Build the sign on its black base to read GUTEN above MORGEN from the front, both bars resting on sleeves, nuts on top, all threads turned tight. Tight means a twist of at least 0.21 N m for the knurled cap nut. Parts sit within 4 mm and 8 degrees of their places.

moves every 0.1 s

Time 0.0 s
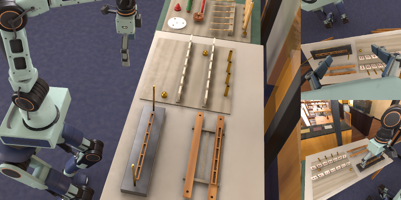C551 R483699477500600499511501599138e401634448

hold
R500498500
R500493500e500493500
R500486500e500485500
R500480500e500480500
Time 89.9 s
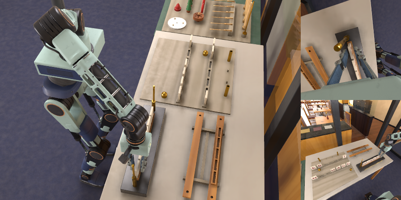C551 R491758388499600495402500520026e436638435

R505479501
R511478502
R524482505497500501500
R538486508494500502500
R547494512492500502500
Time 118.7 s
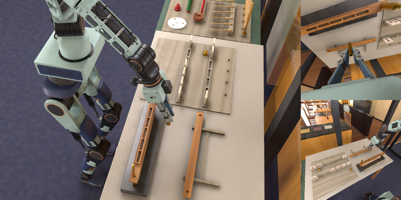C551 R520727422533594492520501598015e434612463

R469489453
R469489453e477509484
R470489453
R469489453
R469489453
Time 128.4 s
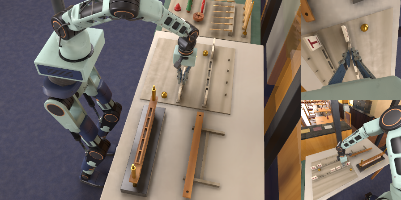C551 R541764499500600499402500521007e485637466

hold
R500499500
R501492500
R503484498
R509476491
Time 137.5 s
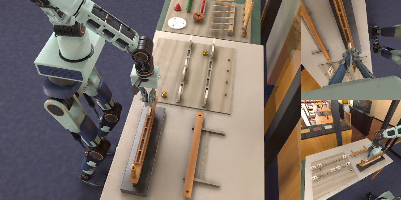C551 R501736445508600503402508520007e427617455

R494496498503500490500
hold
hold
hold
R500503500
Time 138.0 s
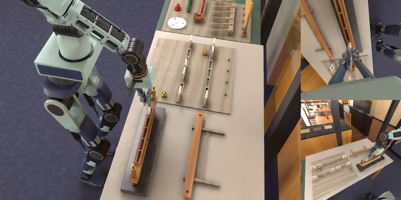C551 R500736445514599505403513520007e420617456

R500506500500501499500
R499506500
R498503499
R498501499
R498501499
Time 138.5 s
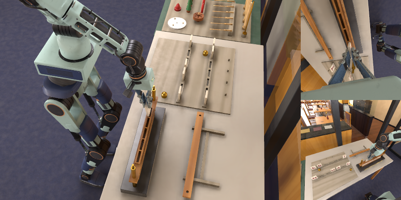C551 R500738445515599505403514521007e420617455

R500502499499500502500
R502503500499500505500
R505505501498500508500
R506507501497500509500
R505508502497500508500
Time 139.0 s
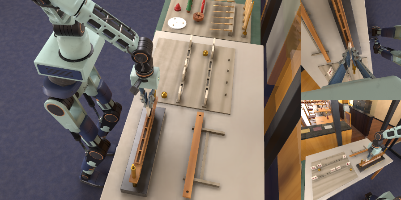C551 R502738445504600500402504521007e428617455

R504509501498500506500
hold
hold
hold
R500502500500500499500
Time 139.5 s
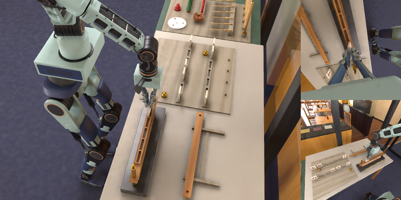C551 R502738445500600500402500521007e432617455

R499496500501500496500
R496493500503500491500
R493493499505500487500
R495496498504500490500
hold
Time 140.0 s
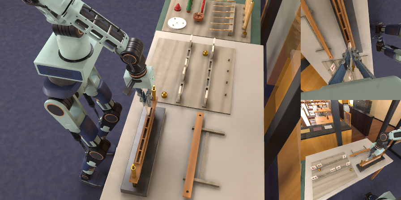C551 R500736445515599505403514521007e420616457

hold
hold
R501503499
R502507499
R502506499500499500500
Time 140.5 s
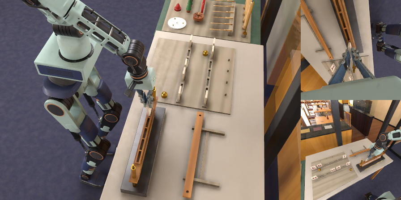C551 R501738445515599505403513521007e421617455

R499502499
R498500499
R498501499
R500502499499500502500
R502502500498500505500
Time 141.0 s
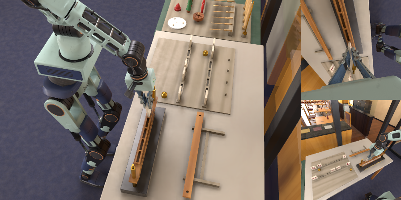C551 R500738444514599505403513520007e421617455

R505503501497500508500
R506505502496500509500
R505505502497500507500
R504504502498500505500
R502502501499500503500
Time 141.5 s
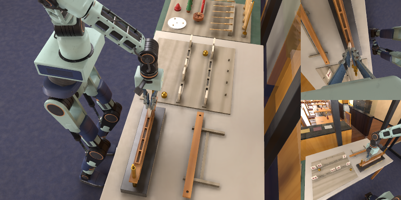C551 R503740445500600500402500520007e433618455

hold
hold
hold
R500500500500500500519
hold
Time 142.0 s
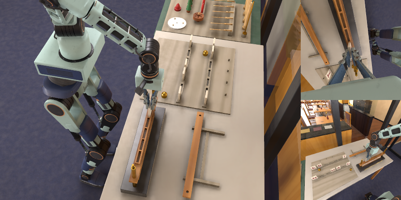C551 R503740445500600499402500520009e434618455

hold
hold
hold
hold
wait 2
R500492500
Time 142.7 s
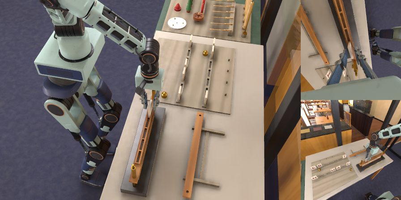C551 R503740445500600499402500520026e434618455

R501482501
R505473507
R512470515
R520472526e506492513
R526478536e514495511
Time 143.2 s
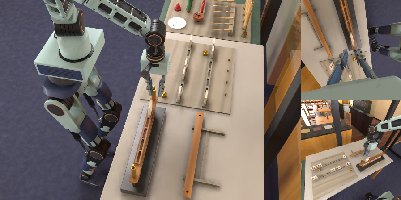C551 R510726453500600499402500520026e433613462

R529488542e522498509
R530497546e527502506
R530506547500501500500e531505503
R527512546
R525517545
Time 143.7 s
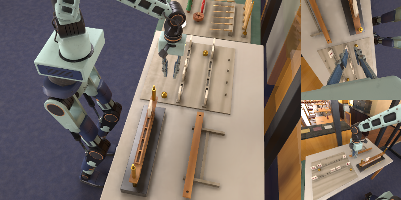C551 R525727477500600498402500521026e448614465

R523520546
R521523546501500500500
R520524546
R520524545e538517510
R518524546500501500500e537518513
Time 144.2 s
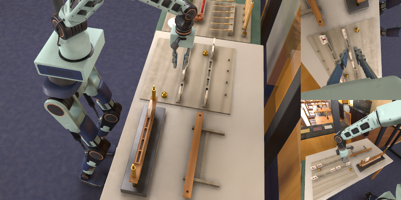C551 R537740502499600499402499521026e470622469

R517524546e536518517
R517524546e535519520
R517525544e533520521
R515525542e530521522
R512521532
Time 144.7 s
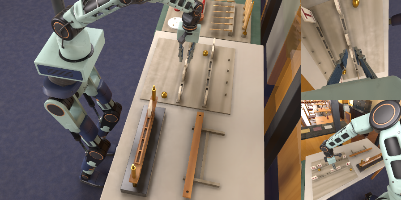C551 R547753526499600499402499522026e489633480

R508516522
R504508510
hold
hold
R500500499
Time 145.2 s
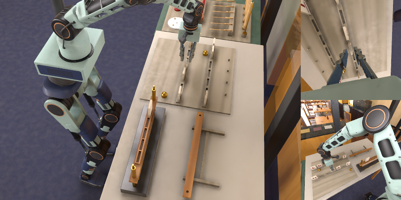C551 R548756530500600499402500522026e493637484

hold
hold
R500507500
R500515500
R501519500
R500517500
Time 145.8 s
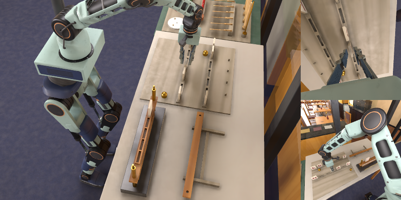C551 R548762529500600499402500522026e496639484

R500511500
hold
R500500500
hold
R500500500499500500474
hold
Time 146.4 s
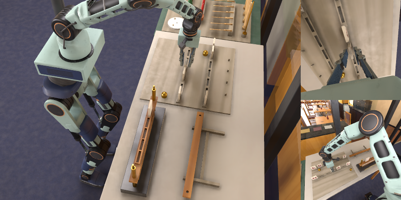C551 R548764529500600498402500522023e497641485

hold
hold
hold
hold
R500498500
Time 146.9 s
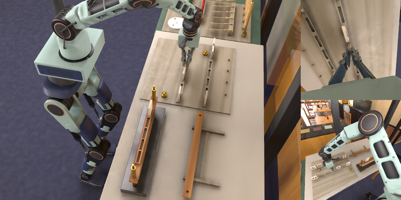C551 R548764529500600498402500522007e497641485

R500491500
R500480500
R500466499501500499500
R499455497e480478492
R498449492e475476490
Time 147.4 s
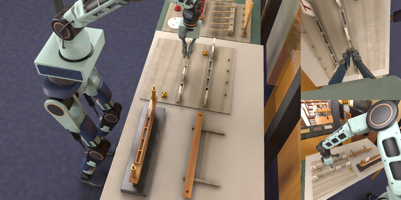C551 R548748529501600499402502522007e490633483

R496452483500500499500e472475488
R492463470501500498500
R486475457
R483485449501500499500
R483491448501500498500
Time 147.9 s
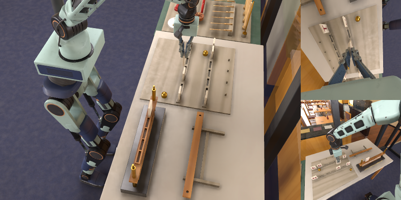C551 R542733511504600500402504522007e472621474

R482493448
R481494448500500499500
R481495448500499498500e465494482
R481495448
R480494448501500499500
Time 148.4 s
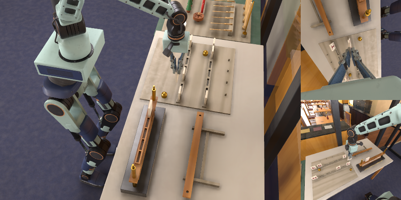C551 R530730481508600502402507521007e453616465

R480495448501500498500
R480496449
R480496449500500498500
R479497448500500498500
R478499450501500498500e472507484
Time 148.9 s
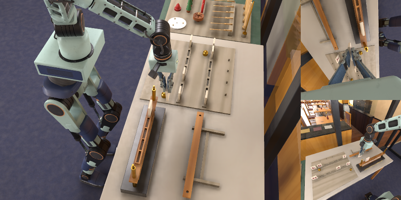C551 R519728453512599504403511521007e435616458

R476502450e473509483
R474505452500500498500e473509485
R470511460
R466516468500500499500
R470517482
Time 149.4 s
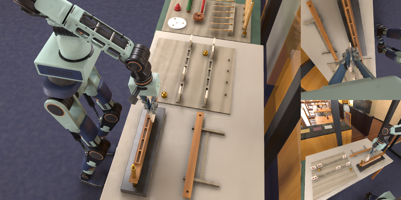C551 R502733432514599505403513521007e421621450

R478515494
R489509501
hold
hold
R500499500
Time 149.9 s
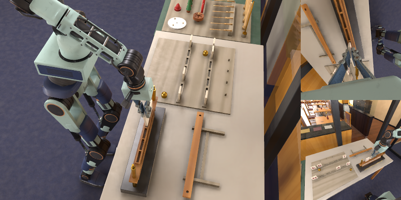C551 R498736432514599505403513521007e417621450

R500500500
R500503500
R500506500
R499505500
R498502499
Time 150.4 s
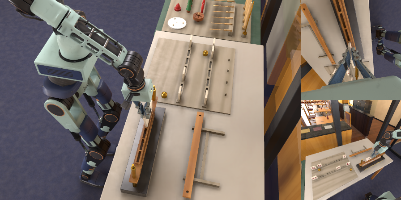C551 R498738432514599505403513521007e418621450

R498501499
R499501499
R500502499499500503500
R502502500498500505500
R504503501497500507500
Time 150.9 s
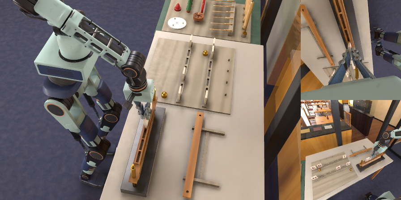C551 R498739431511599504403510520007e420621450

R505504502497500509500
R505505502497500508500
R504504502497500506500
hold
R501501500
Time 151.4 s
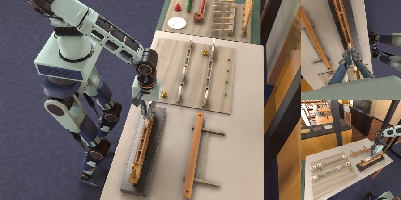C551 R500740432499600499402499520007e431621450

hold
hold
R500501500500500500519
hold
hold
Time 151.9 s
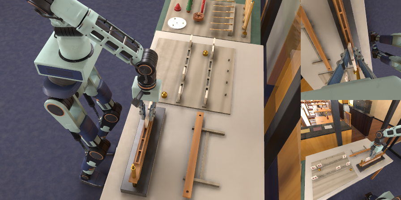C551 R500740432499600499402499520024e431621450

hold
hold
hold
R500492500
R500484500
R504481502
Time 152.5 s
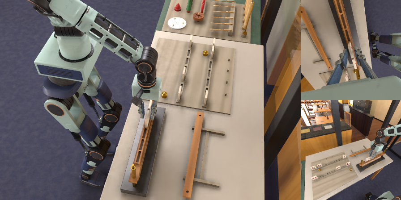C551 R500738432499600499402499520026e430620451

R510482505
R521486511
R533491517e521506496
R541499523
R545504526
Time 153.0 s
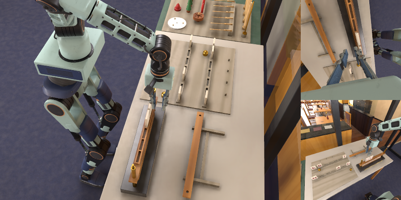C551 R514731439499600499402499520026e438621452

R545509529
R542513529
R541517530500501500500
R540519531
R539520531
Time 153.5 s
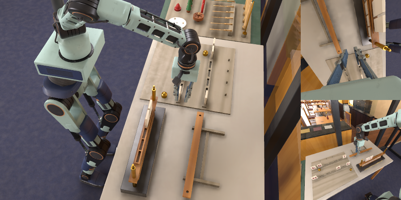C551 R537738455498600499402498521026e460629452

R538520531e537521505
R538520531e536523507
R538522532e537524511
R537523531e536524514
R534523528499501499500e533524515
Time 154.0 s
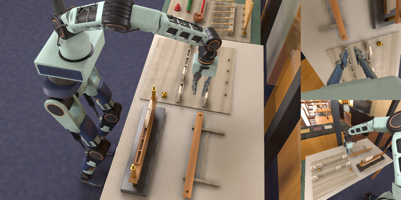C551 R558750471498600499402499521026e482643457

R527519521
R518514514
R509507506
hold
hold
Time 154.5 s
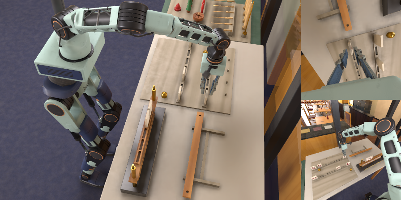C551 R567756478499600498402499522026e490650461

hold
R500508500501500499500
R500516500
R500519500
R500517500
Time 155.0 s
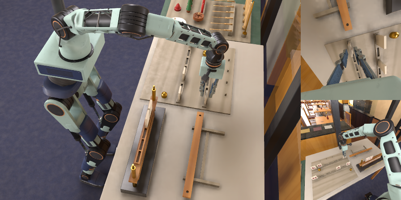C551 R567761478500600499402500522026e491652460

R500510500
R500504500
hold
hold
R500499500500500500474
hold
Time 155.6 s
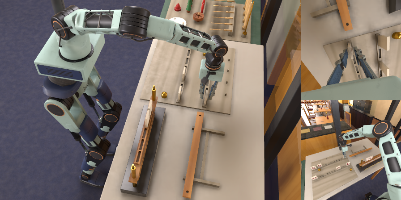C551 R567764478500600499402500522026e492653460

R500500500
hold
hold
hold
R500496500
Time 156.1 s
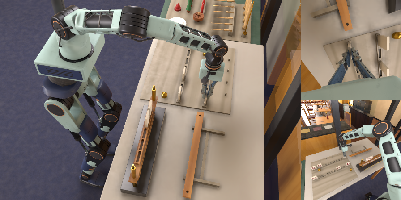C551 R567764478500600499402500522007e492653460

R499489499
R493483492
R482482482
R473482471501500499500
R467481465502499498500
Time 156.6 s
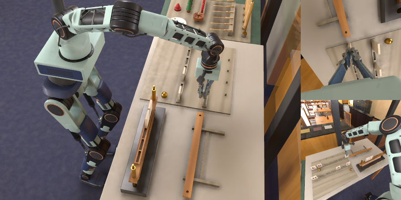C551 R562757473500600499402501522007e483645456

R464481462502499498500e457479476
R464481461501500498500e456481479
R464482462501500498500
R464481461501499498500
R464481461502499498500
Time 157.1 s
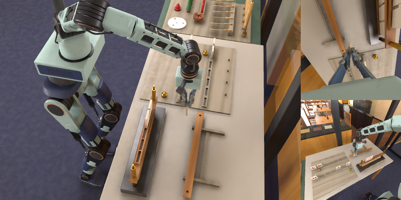C551 R540746450506600501402506521007e459634446

R464481461502500498500
R463482463501500498500
R463481463501500498500
R461482463501500498500e456494495
R459484464502500498500
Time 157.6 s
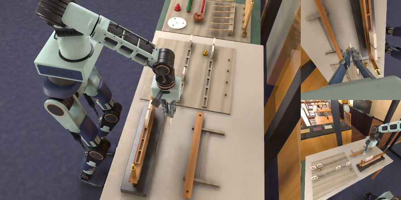C551 R522737432510599504403509521007e435628443

R457489469501499498500
R454495474501499498500
R459502483
R468508491
R481509498
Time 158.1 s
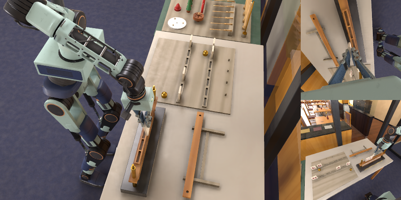C551 R497735419514599506403512520007e416626445

hold
hold
R500500500
hold
R500501500500501499500
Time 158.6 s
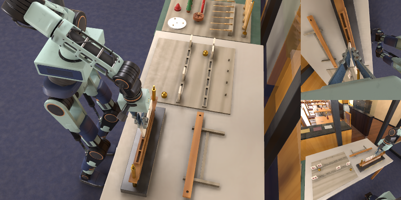C551 R495736419513599506403512520007e415626445

R500505500
R500506500
R499504500
R498501499
hold
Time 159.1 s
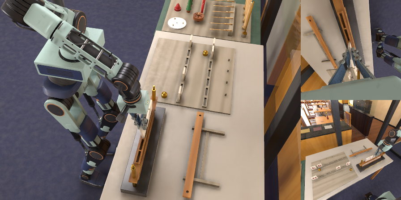C551 R495738419514599506403513520007e414627445

R500501499499500502500
R501502500499500504500
R503503501498500506500
R504504502497501508500
R505505502496501509500
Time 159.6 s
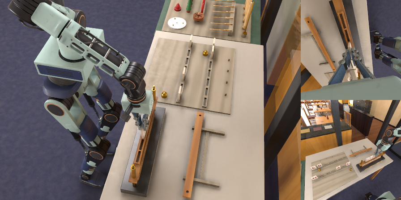C551 R496739419506600503402505521007e421626445

R504505502497500507500
R503503501498500504500
R501501500499500502500
hold
hold
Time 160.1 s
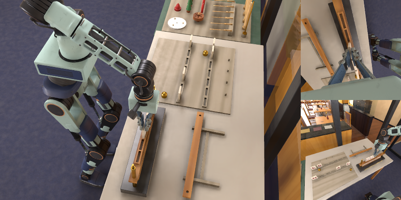C551 R498740419498600499402498521007e428626445

R500501500500500499519
hold
hold
hold
hold
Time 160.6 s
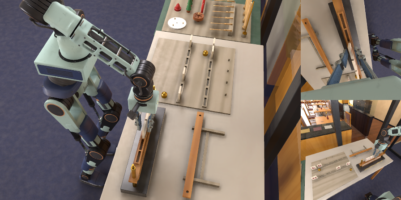C551 R497740419499600499402499521026e427626445

hold
R500491500
R501482502
R506479512
R513481523e504492509
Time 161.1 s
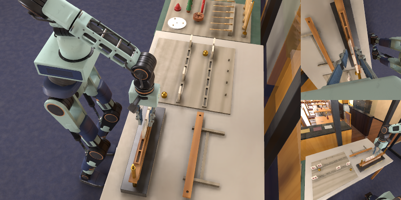C551 R499733423499600499402499521026e427623448

R520486535501500501500e510493509
R525491543
R529495549502500500500
R529497550503500499500
R528500550503500499500
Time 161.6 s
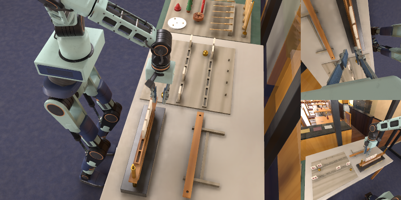C551 R514729447499600502402499521026e436619453

R529502550503500499500
R529503549e526504503
R529504549503500499500
R528506549503500499500
R528507549503500499500
